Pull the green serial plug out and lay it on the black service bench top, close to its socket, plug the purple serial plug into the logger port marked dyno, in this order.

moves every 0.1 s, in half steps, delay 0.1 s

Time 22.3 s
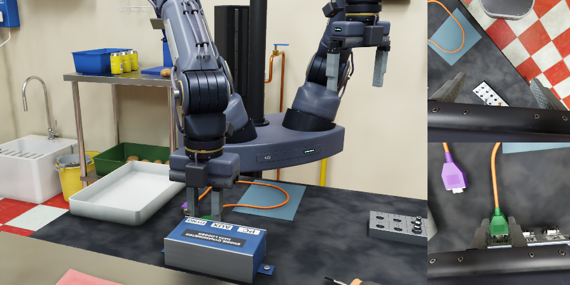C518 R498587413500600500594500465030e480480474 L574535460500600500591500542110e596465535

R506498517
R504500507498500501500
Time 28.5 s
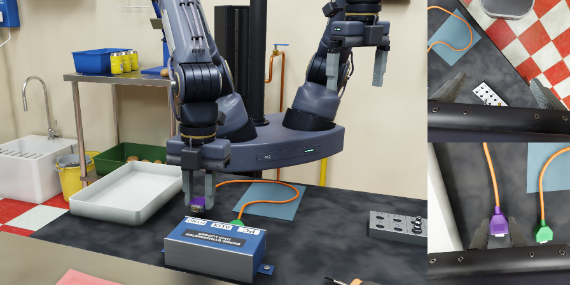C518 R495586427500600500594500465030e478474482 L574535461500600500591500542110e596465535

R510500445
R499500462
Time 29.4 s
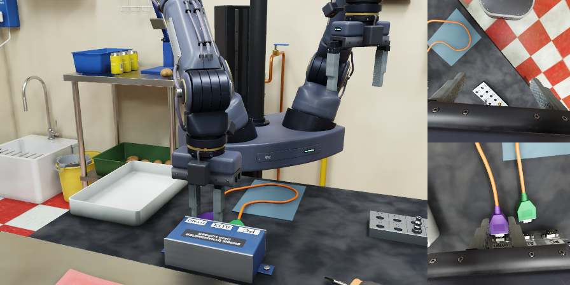C518 R498587414500600500594500465030e480481474 L574535461500600500591500542110e596465535

R499498494
R496498493
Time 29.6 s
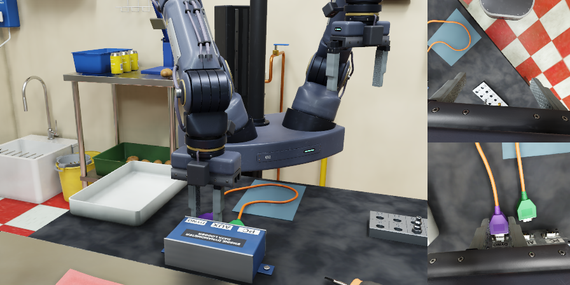C518 R498587413500600500594500465030e481481474 L574535461500600500591500542110e596465535

R495498491498500501500
R495496487496500502500
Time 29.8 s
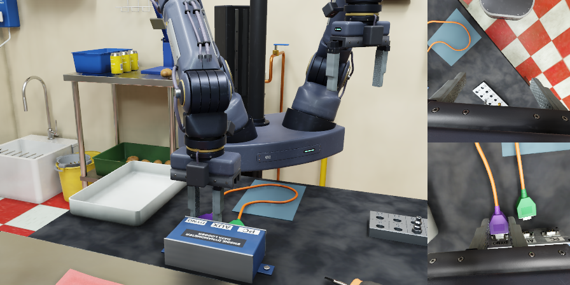C518 R498587413500600500594500465030e480481473 L574535461500600500591500542110e596465535

hold
hold
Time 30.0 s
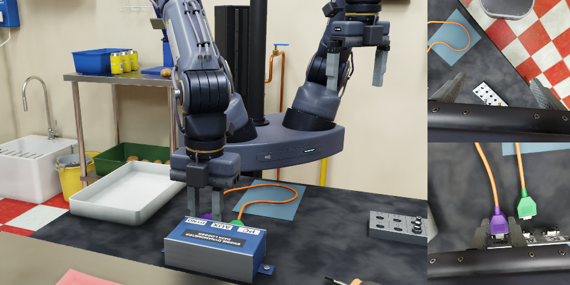C518 R498587412500600501594500465030e481482473 L574535461500600500591500542110e596465535

R496496488494500501500
hold
hold
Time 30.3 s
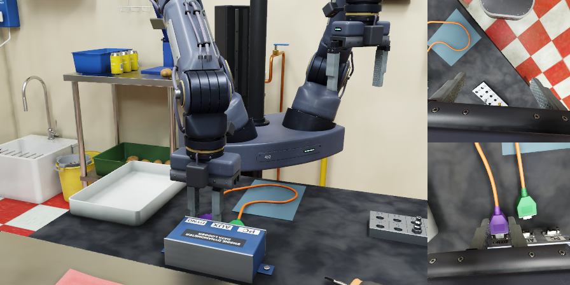C518 R498587412500600501593501464030e481482473 L574535461500600500591500542110e596465535

R494496483
R491496478492500502500
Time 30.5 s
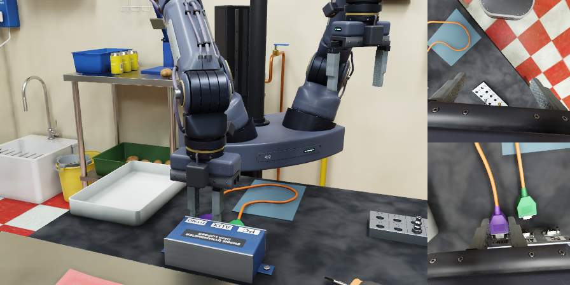C518 R497587412500600501593501464030e481482472 L574535461500600500591500542110e596465535

R492496475
R490496472
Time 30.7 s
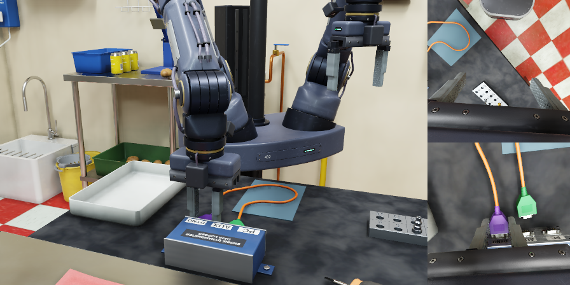C518 R497587412500600501593501464030e481482472 L574535461500600500591500542110e596465535

hold
hold
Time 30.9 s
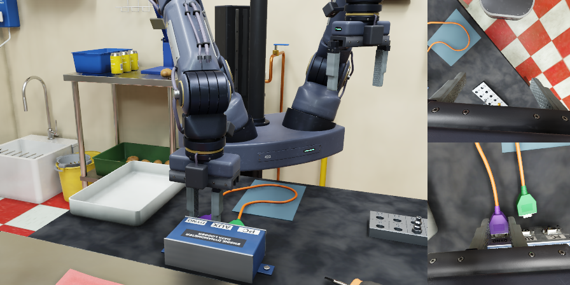C518 R497587411500600501593501464030e481483472 L574535461500600500591500542110e596465535

R494496485492500502500
R499496494494500501500e491498505
